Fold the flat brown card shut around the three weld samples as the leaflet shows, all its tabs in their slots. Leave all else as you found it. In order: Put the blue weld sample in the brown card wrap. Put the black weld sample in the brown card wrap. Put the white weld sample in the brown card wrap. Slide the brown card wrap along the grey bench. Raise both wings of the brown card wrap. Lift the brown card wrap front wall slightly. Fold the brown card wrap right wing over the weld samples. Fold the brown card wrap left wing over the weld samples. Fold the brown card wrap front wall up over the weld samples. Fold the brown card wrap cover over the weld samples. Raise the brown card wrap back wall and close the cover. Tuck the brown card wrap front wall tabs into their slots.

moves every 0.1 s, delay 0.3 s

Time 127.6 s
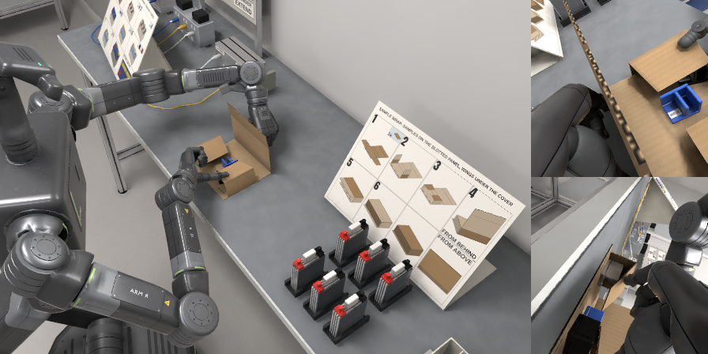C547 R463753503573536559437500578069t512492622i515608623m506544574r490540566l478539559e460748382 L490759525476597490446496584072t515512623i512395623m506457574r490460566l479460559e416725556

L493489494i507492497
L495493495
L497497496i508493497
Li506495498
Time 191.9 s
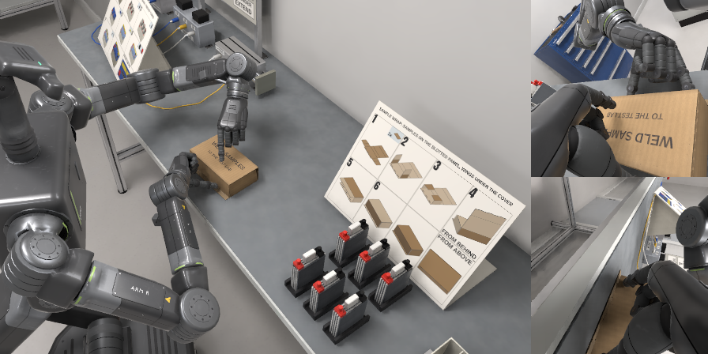C547 R454759500564556553436500577071t515488623i515605624m506544574r490540566l478539559e460747384 L473747515497598482519518596072t516512623i516394624m506457574r490460566l479460559e411727558

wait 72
R494495490 L499485500
R490490481499500501500 L497470501501499500500e502485504
R495479470497501505500 L491458501504494500500
R505470463494503509500 L484457501508489500500
R510464459491504511500 L480458501509486499500
R512464460491504511500 L480463501509486499500
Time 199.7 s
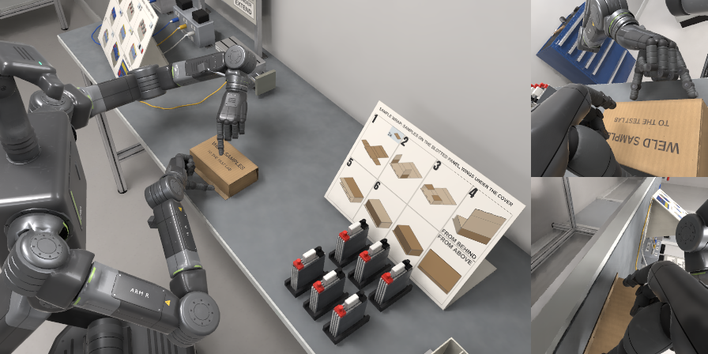C547 R452755493563559551437500577071t515488623i515605624m506544574r490540566l478539559e462745380 L471737515497599484516516597072t516512623i516394624m506457574r490460566l479460559e411722560

R511468465492504510500 L482470501508488500500
R509474471493503509500 L486477500507490500500
R504484483 L492487499
hold
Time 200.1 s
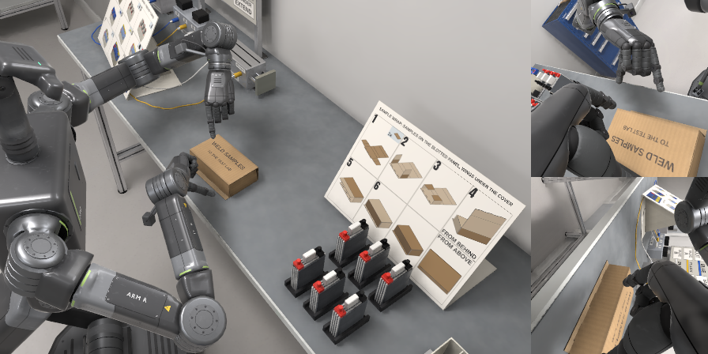C547 R457742477556572541441500581071t515488623i515605624m506544574r490540566l478539559e467731370 L464722517500600497498503600072t516512623i516394624m506457574r490460566l479460559e406715565

hold
L499499500500500500500
R500499499 L499499499
hold
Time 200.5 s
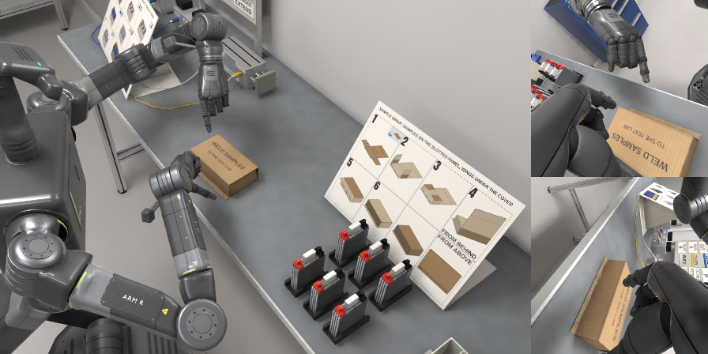C547 R458739473553576537442500581071t515488623i515605624m506544574r490540566l478539559e468727367 L462719517500600500493500600072t516512623i516394624m506457574r490460566l479460559e405713566

hold
hold
hold
hold
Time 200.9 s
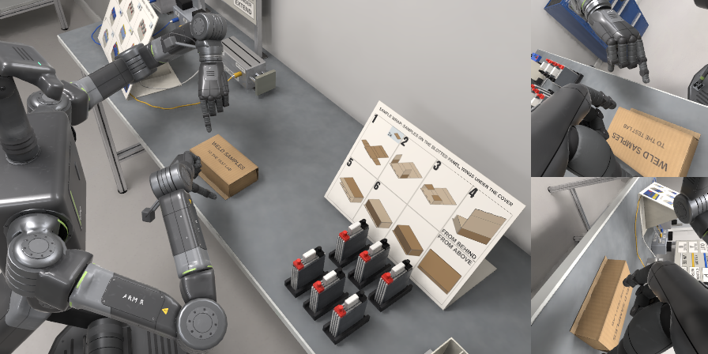C547 R458739473553576537442500581071t515488623i515605624m506544574r490540566l478539559e468727367 L462719517500600500493500600072t516512623i516394624m506457574r490460566l479460559e405713566

hold
hold
hold
hold
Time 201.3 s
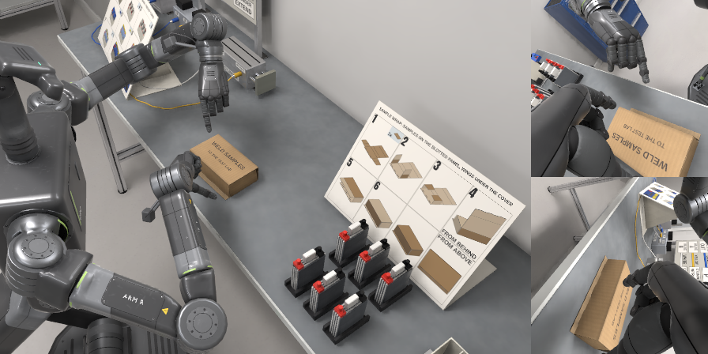C547 R458739473553576537442500581071t515488623i515605624m506544574r490540566l478539559e468727367 L462719517500600500493500600072t516512623i516394624m506457574r490460566l479460559e405713566

hold
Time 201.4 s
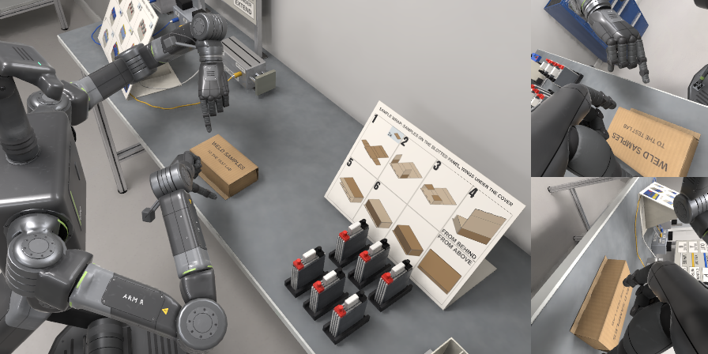C547 R458739473553576537442500581071t515488623i515605624m506544574r490540566l478539559e468727367 L462719517500600500493500600072t516512623i516394624m506457574r490460566l479460559e405713566

hold
hold
hold
hold
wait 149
done
